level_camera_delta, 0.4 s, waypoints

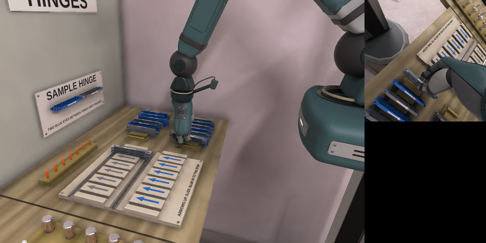R 32 359 687, 16 80 58, -21 60 -77, 4, tips 15 37 125, 24 56 126, 6 55 126. Base. Camera 414, 2 41 91, 100 -4 0

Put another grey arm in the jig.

R452467465500498500497t501507498i499497499m500496498 B500500500
